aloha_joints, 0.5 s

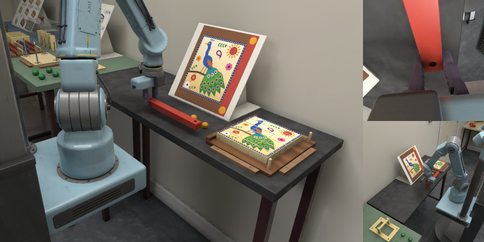R joints -58 18 -49 141 17 35 69, 353 80 40, 0 -1 -100, -100 -1 0, 26. Torso joints 424. Base. Camera -249 -681 443, 63 64 -45, 73 -68 4
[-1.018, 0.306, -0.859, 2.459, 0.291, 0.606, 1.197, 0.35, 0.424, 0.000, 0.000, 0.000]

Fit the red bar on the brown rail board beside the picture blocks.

[-0.935, 0.161, -0.974, 2.428, 0.011, 0.731, 0.997, 0.00, 0.424, 0.000, 0.000, 0.000]
